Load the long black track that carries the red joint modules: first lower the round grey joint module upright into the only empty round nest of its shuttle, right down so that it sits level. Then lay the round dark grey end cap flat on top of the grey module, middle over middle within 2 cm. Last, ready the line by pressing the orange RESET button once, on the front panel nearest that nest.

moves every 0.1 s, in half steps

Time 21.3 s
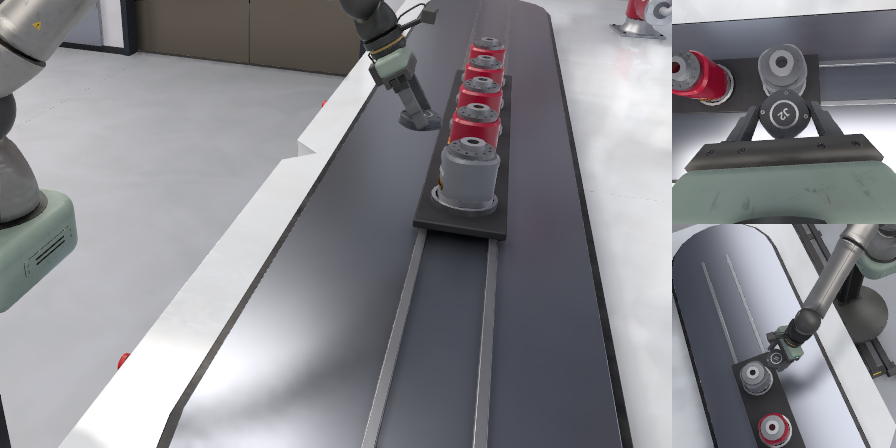C527 R548600550553584491484500401074e436519524

R538498494
R521498499
R511500498
hold
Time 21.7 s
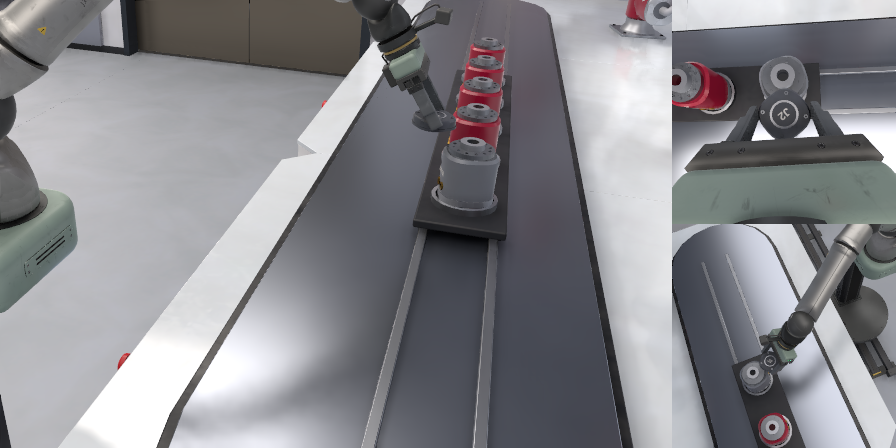C527 R552600549553584492484500401074e440522524

R500500500
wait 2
R506500499
R517500496
R536504494
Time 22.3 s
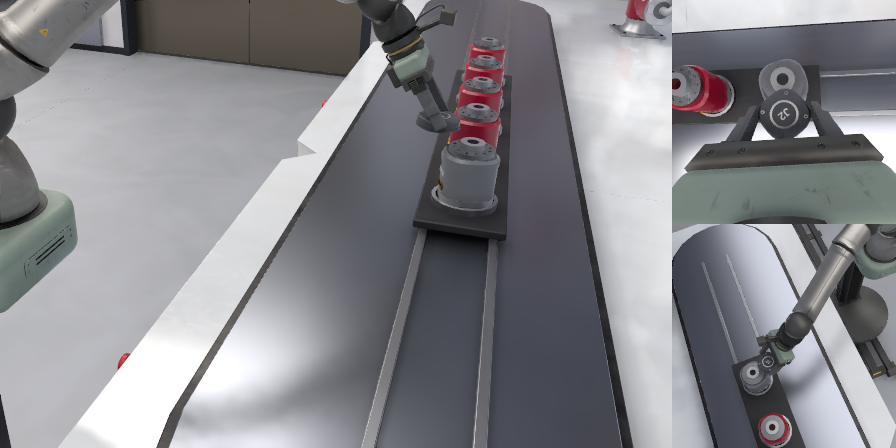C527 R554600549553584491484500401074e442524523

R553504492
R564506490498498498500
R562508489
R544518494500500498500
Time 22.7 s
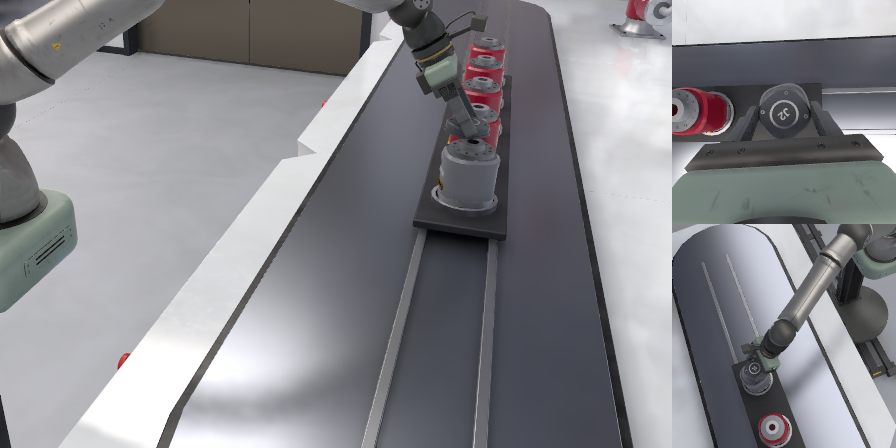C527 R568602547554584491485499401074e451534523

R524526495
R508520500
R502510500
hold
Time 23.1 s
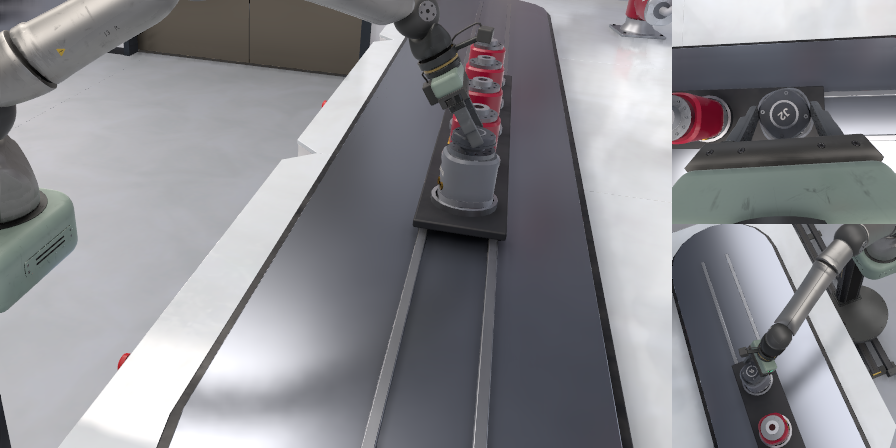C527 R570606546554583491485500401074e454538523

R500502500
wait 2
R500502500500500500524
R500500500
hold
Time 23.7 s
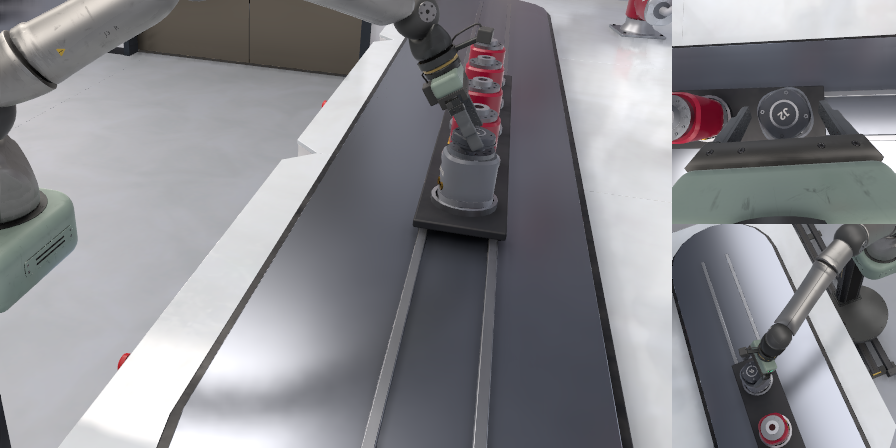C527 R569606546554584491485500401098e454538523

hold
hold
R500498502
R493496503
R483496502
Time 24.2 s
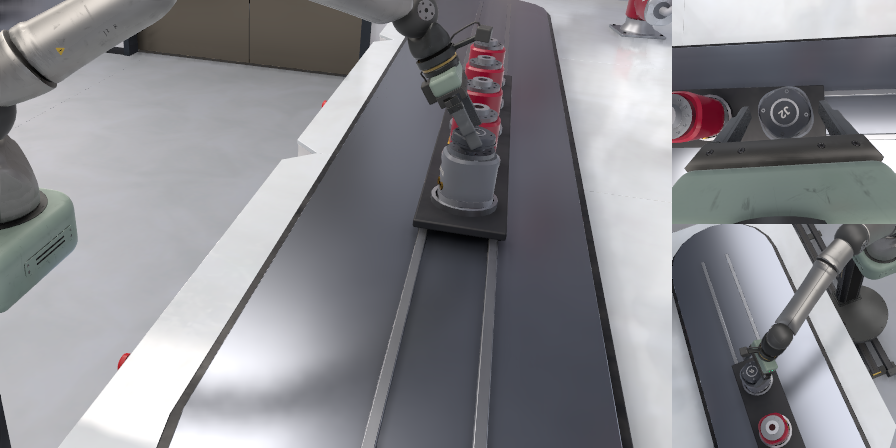C527 R568605547554583491485500401098e453538523

R466494505
R447492507
R430490511500500500497
R415492514
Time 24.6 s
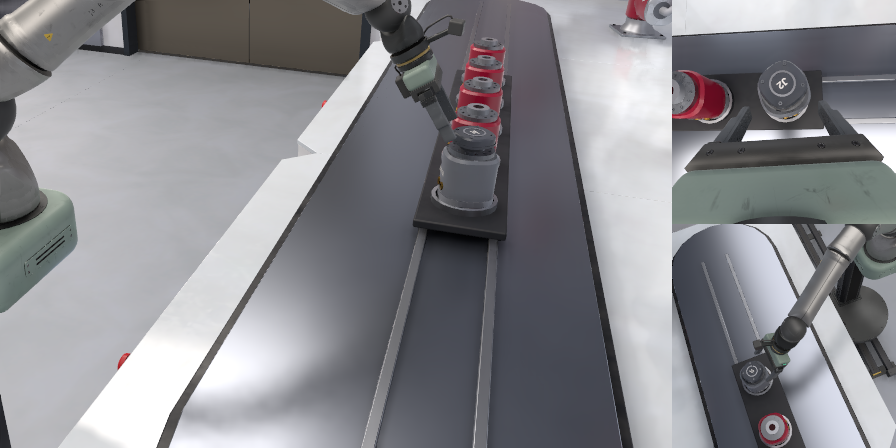C527 R556604549555583492485500401095e445527524

R407502514500502500489
R403516511498502500500
R403526513498502500490
R403530513498502498500
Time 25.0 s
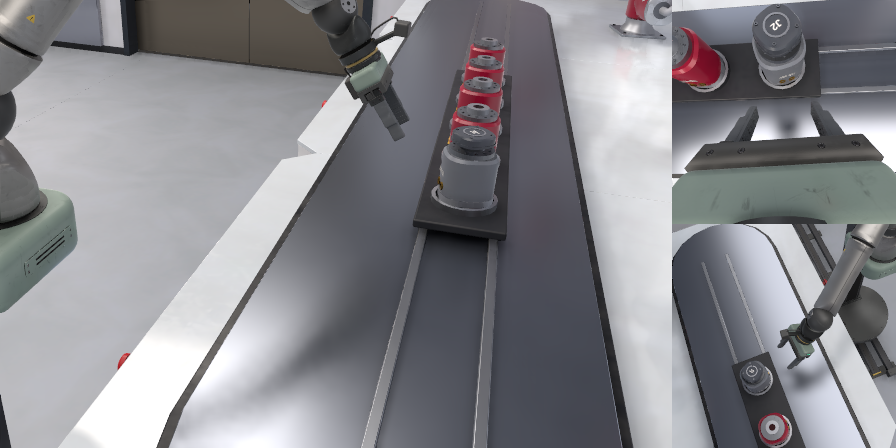C527 R534607551556582491484500401076e430515527

R403532513498502498489
R403532513498502498500
R403532511498500498490
R403532511500500498500e434486538
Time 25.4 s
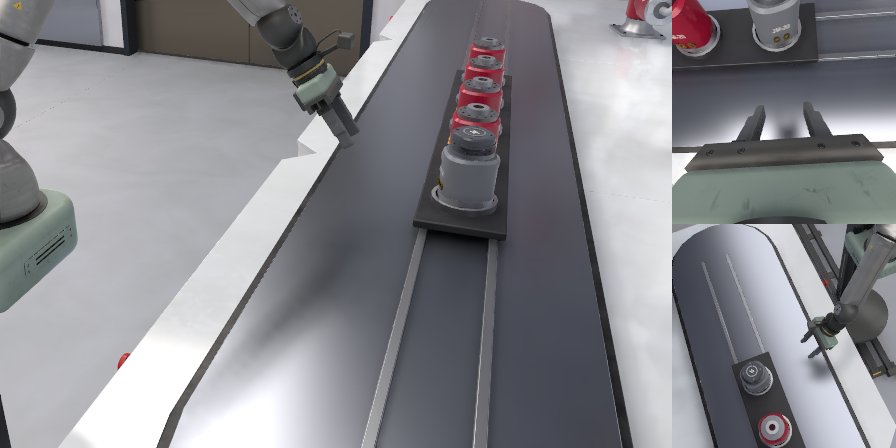C527 R513614554558581490483500401055e416509534

R405532511500502498489e431490544
R405532513498502498500e431496544
R403532513498502498490e428500545
R403532513498502498500e423504548
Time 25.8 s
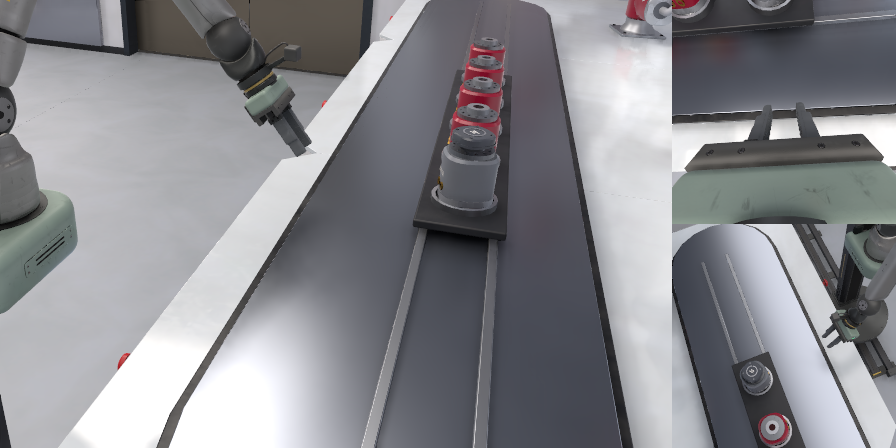C527 R492621557559580489482500402034e400508543

R403534513499502496490e418512553
R405536513e413520556
R407540514498502498491e408532561
R409548512498502498500e405546567
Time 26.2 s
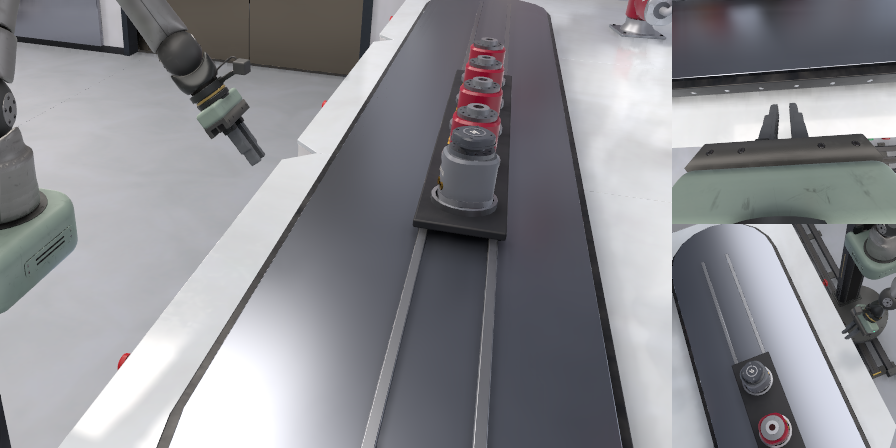C527 R471630559561578488481500402015e381513556

R414556509498502498494
R421562507
R427570504500500498500
R434578503500500498500
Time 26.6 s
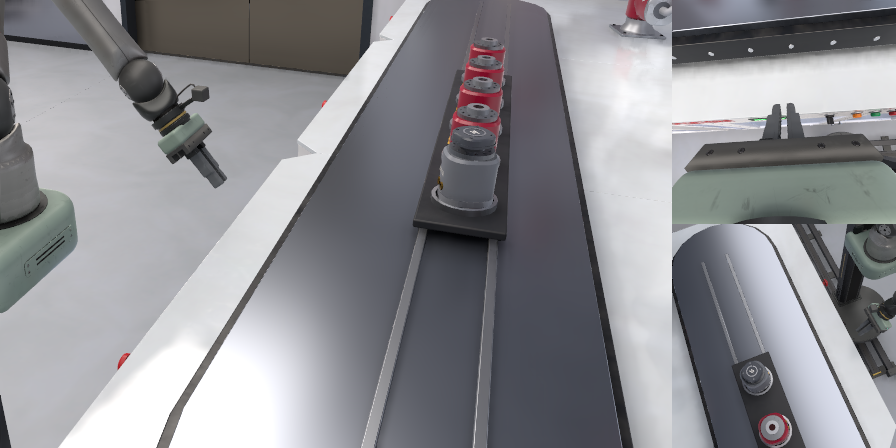C527 R454644560563577487480500402008e359529571

R440584501498502498492
R451588499
R459586499
R470578497
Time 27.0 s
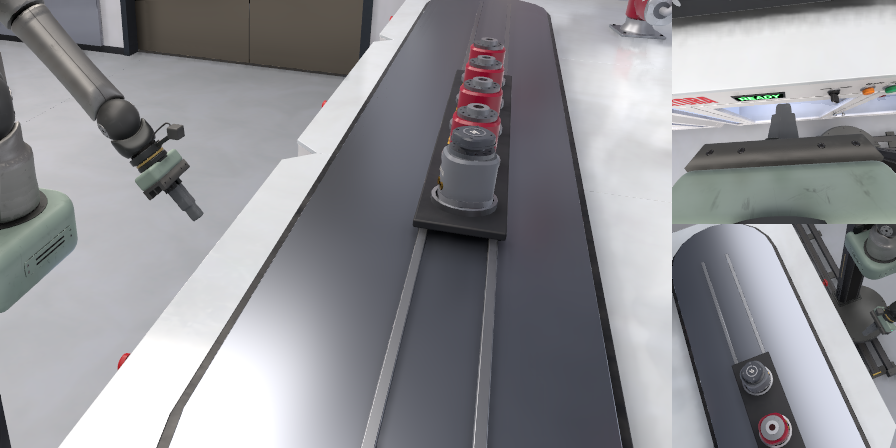C527 R444663560564576486479500402000e343553581

R478564497
R486548499
R492532498
R496516499
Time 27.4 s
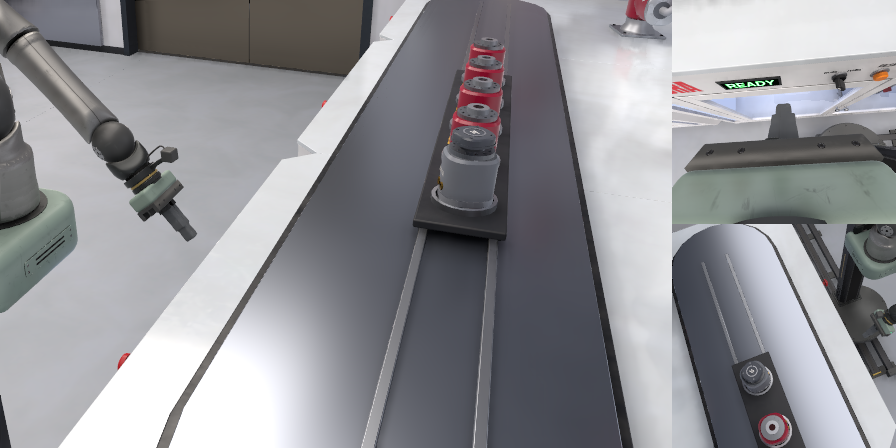C527 R441672560563576486479500402000e338567584

hold
R500502500
hold
hold
hold
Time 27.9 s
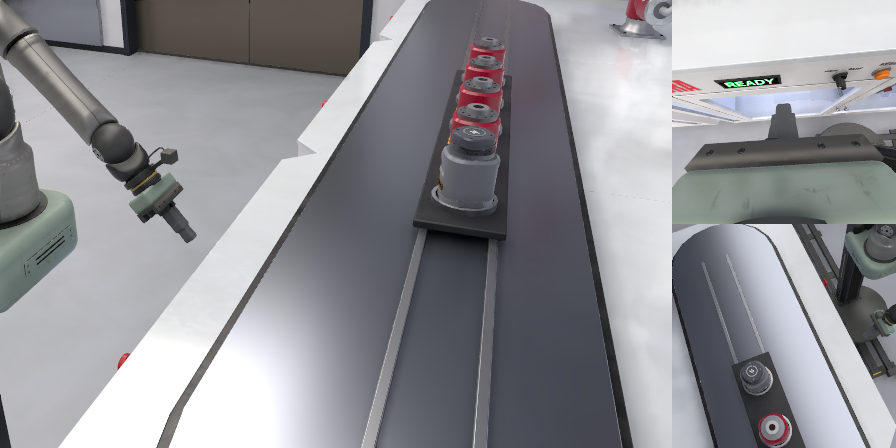C527 R441673560563576486479500402000e338568584

B496500500
B486500500
B471500500
B458500500
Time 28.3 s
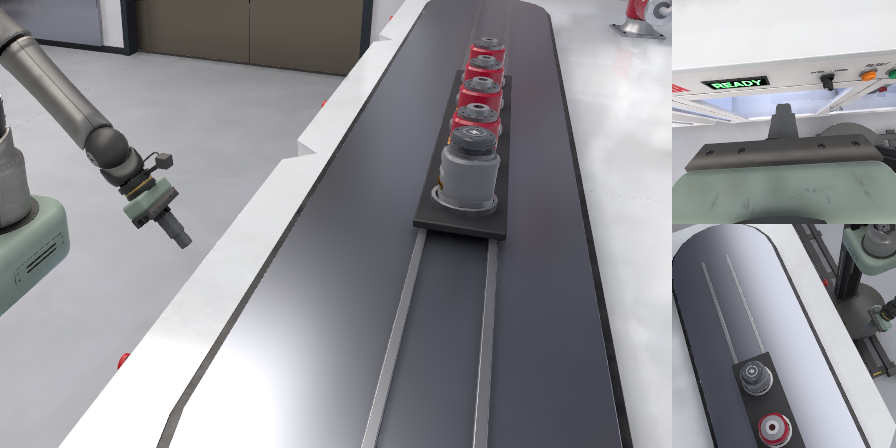C527 R439673552563576486479499402000e337567578

B448501501
B443501501
B442500500
B446500500
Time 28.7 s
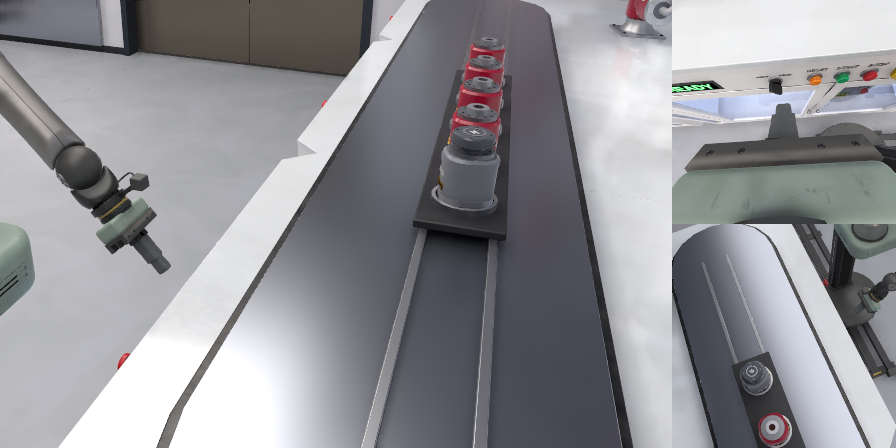C527 R435673530563576486480500402000e332567554

B455501500
R500500502 B466501500
B480500500
hold
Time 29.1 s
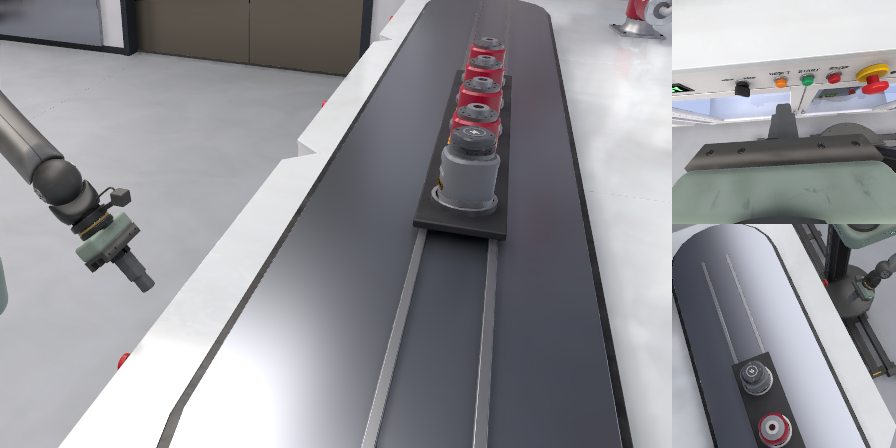C527 R431673514563576487480500402000e328567538

hold
hold
hold
hold
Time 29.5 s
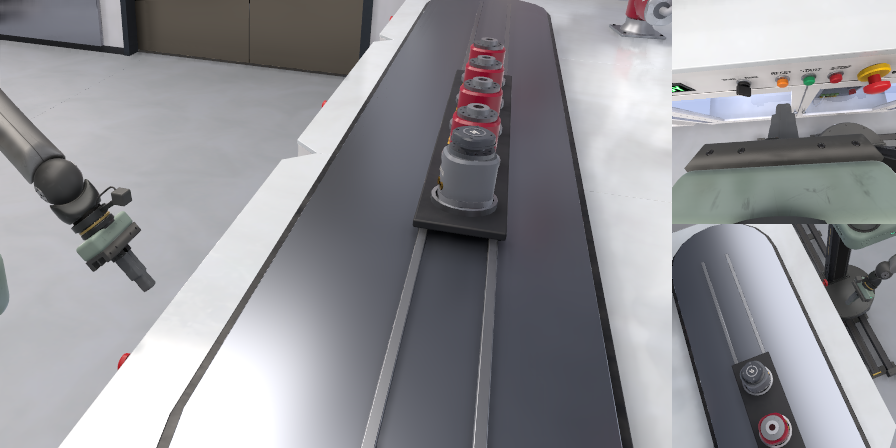C527 R431673515563576486480500402000e329567539

R504506499
R509512498
R515526497
R524538495
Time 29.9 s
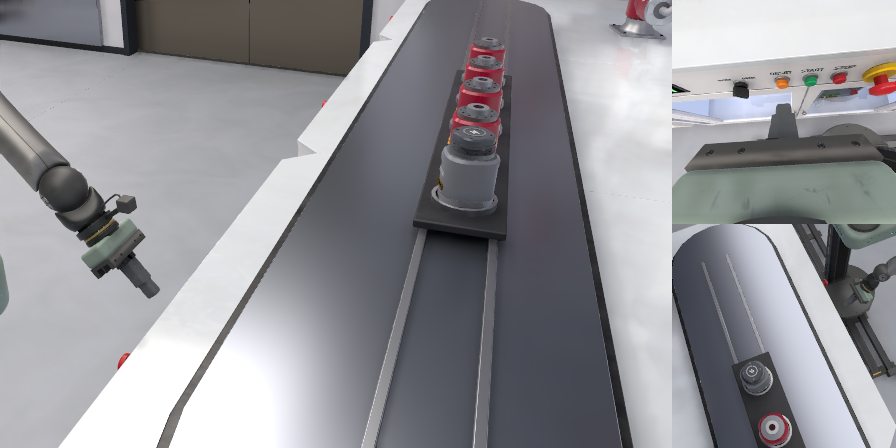C527 R434677514563576486480500402000e330572540

R532540495
R536536494502500500500
R532524493
R530510494
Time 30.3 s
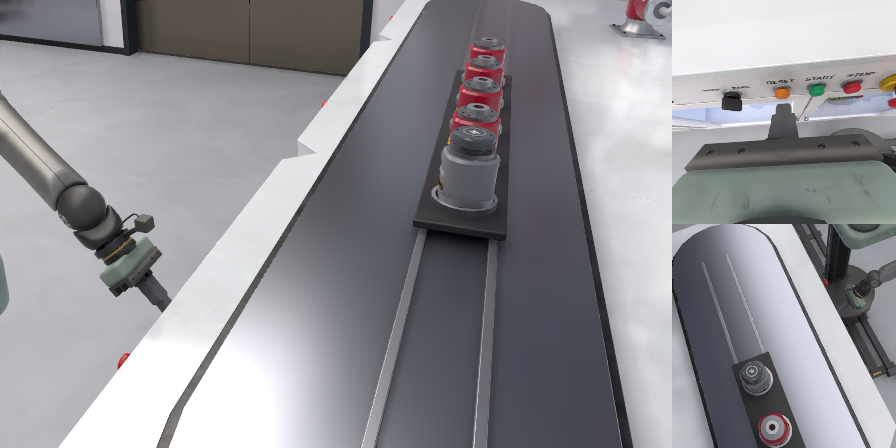C527 R441684513563577487479500402000e335584544

R526502496
R522500495
R513500497
R511500498
